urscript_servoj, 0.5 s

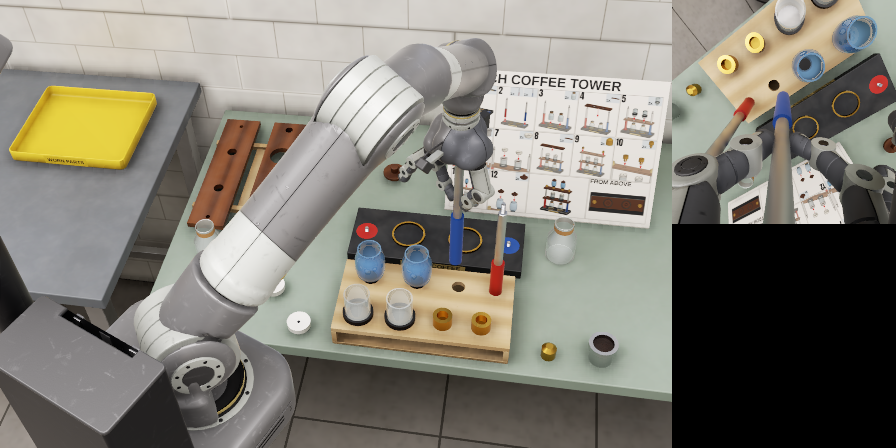R joints 37 41 39 94 -47 65 -81, 638 -91 278, 0 0 -100, 25 97 0, 9, tips 0 -20 175, 30 103 173, 0 13 177, -30 103 173. Torso joints 831. Base. Camera -382 -606 1451, 54 41 -74, 55 -83 -7
servoj([0.6393, 0.7158, 0.6727, 1.6431, -0.8258, 1.1311, -1.4090])
rq_move(240)
set_thumb([0.000, -0.020, 0.175])
set_index([0.030, 0.103, 0.173])
set_middle([0.000, 0.013, 0.177])
set_ring([-0.030, 0.103, 0.173])
set_torso([0.831])
set_base([0.000, 0.000, 0.0000])

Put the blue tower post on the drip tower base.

servoj([0.6906, 0.9882, 0.9022, 1.3380, -1.1850, 1.4050, -2.2468])
rq_move(255)
set_thumb([0.000, 0.001, 0.165])
set_index([0.030, 0.095, 0.176])
set_middle([0.000, -0.019, 0.160])
set_ring([-0.030, 0.095, 0.176])
set_torso([0.833])
